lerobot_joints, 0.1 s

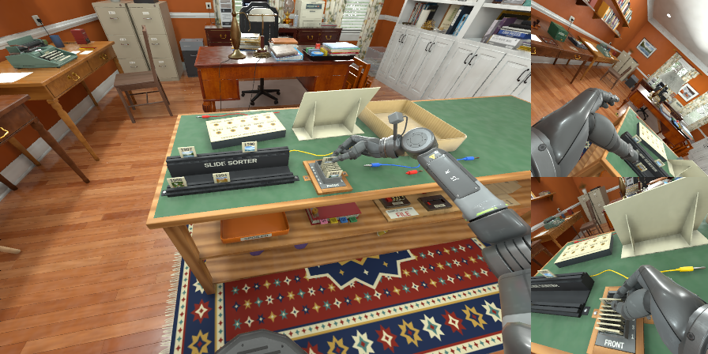R joints 51 59 -32 78 -78 55 -156, 583 -343 77, 5 79 -61, 99 -13 -9, 0, tips 15 36 125, 17 52 126, 7 45 62, -10 43 56, -22 42 51. L joints 9 50 68 143 81 -86 97, 325 369 336, 71 -67 -20, -69 -73 0, 96, tips 15 12 123, 21 -106 124, 4 -106 125, -13 -107 122, -28 -104 102. Torso joints 192. Base. Head -10 37. Camera 127 -16 481, 69 -14 -71, -18 -98 2
{"right_j1.pos": 51.0, "right_j2.pos": 58.9, "right_j3.pos": -31.5, "right_j4.pos": 77.5, "right_j5.pos": -77.9, "right_j6.pos": 55.3, "right_j7.pos": -156.0, "right_grip.pos": 0, "right_thumb_x.pos": 14.9, "right_thumb_y.pos": 36.3, "right_thumb_z.pos": 124.6, "right_index_x.pos": 16.6, "right_index_y.pos": 52.0, "right_index_z.pos": 125.6, "right_middle_x.pos": 6.7, "right_middle_y.pos": 45.0, "right_middle_z.pos": 62.4, "right_ring_x.pos": -10.0, "right_ring_y.pos": 43.2, "right_ring_z.pos": 55.8, "right_little_x.pos": -21.9, "right_little_y.pos": 41.8, "right_little_z.pos": 50.8, "left_j1.pos": 9.0, "left_j2.pos": 50.3, "left_j3.pos": 68.0, "left_j4.pos": 143.1, "left_j5.pos": 80.6, "left_j6.pos": -86.0, "left_j7.pos": 96.8, "left_grip.pos": 100, "left_thumb_x.pos": 15.0, "left_thumb_y.pos": 12.0, "left_thumb_z.pos": 123.1, "left_index_x.pos": 21.1, "left_index_y.pos": -105.6, "left_index_z.pos": 124.2, "left_middle_x.pos": 4.0, "left_middle_y.pos": -106.2, "left_middle_z.pos": 125.3, "left_ring_x.pos": -12.6, "left_ring_y.pos": -106.9, "left_ring_z.pos": 121.5, "left_little_x.pos": -28.2, "left_little_y.pos": -104.4, "left_little_z.pos": 102.2, "t1.pos": 191.9, "forward.pos": 0.0, "left.pos": 0.0, "turn_left.pos": 0.0, "pan.pos": -10.3, "tilt.pos": 37.4}

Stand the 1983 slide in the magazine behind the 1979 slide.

{"right_j1.pos": 51.2, "right_j2.pos": 58.9, "right_j3.pos": -31.5, "right_j4.pos": 77.5, "right_j5.pos": -78.0, "right_j6.pos": 55.4, "right_j7.pos": -155.9, "right_grip.pos": 0, "right_thumb_x.pos": 14.9, "right_thumb_y.pos": 34.3, "right_thumb_z.pos": 124.6, "right_index_x.pos": 15.6, "right_index_y.pos": 53.0, "right_index_z.pos": 126.6, "right_middle_x.pos": 6.6, "right_middle_y.pos": 45.1, "right_middle_z.pos": 62.3, "right_ring_x.pos": -10.1, "right_ring_y.pos": 43.5, "right_ring_z.pos": 55.7, "right_little_x.pos": -21.5, "right_little_y.pos": 41.8, "right_little_z.pos": 50.7, "left_j1.pos": 8.9, "left_j2.pos": 50.3, "left_j3.pos": 68.0, "left_j4.pos": 143.1, "left_j5.pos": 80.6, "left_j6.pos": -86.0, "left_j7.pos": 96.8, "left_grip.pos": 100, "left_thumb_x.pos": 15.0, "left_thumb_y.pos": 11.9, "left_thumb_z.pos": 123.1, "left_index_x.pos": 21.1, "left_index_y.pos": -105.6, "left_index_z.pos": 124.2, "left_middle_x.pos": 4.0, "left_middle_y.pos": -106.2, "left_middle_z.pos": 125.3, "left_ring_x.pos": -12.6, "left_ring_y.pos": -106.9, "left_ring_z.pos": 121.5, "left_little_x.pos": -28.2, "left_little_y.pos": -104.3, "left_little_z.pos": 102.2, "t1.pos": 192.0, "forward.pos": 0.0, "left.pos": 0.0, "turn_left.pos": 0.0, "pan.pos": -10.3, "tilt.pos": 37.4}
